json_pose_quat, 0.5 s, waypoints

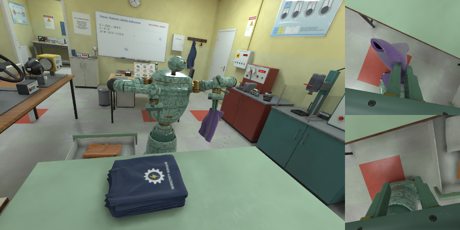R 462 -198 963, 13 9 -99, 1 -100 -9, 45. L 482 243 1060, 26 -1 -97, 19 -98 6, 8. Base. Camera 1417 -382 1459, -87 28 -41, 25 96 13
{"right": {"position": [0.462, -0.198, 0.963], "rotation": [0.045, -0.997, -0.001, -0.063], "gripper": 0.045}, "left": {"position": [0.482, 0.243, 1.060], "rotation": [0.020, 0.987, 0.098, 0.129], "gripper": 0.008}, "base": [0.000, 0.000, 0.000]}

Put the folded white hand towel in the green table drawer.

{"left": {"rotation": [0.020, 0.987, 0.099, 0.129], "gripper": 0.006}, "base": [0.040, 0.034, 0.000]}
